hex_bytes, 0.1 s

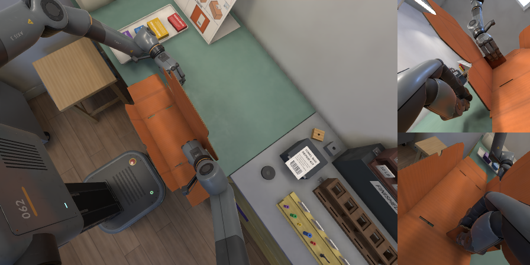R 16 771 93, 6 100 2, -49 2 87, 0, tips 15 36 123, 24 50 124, 6 49 122, -13 50 120. L -50 778 389, 45 72 -53, -47 69 55, 0, tips 14 -41 122, 24 -50 125, 6 -54 124, -13 -51 121. Base. Camera 1595, 5 97 23, 100 -6 0

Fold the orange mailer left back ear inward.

800800800800800800FFF8008008008008008008008008008008008008818297EA80281081AFFC800800800800800800800800800800800800800800800
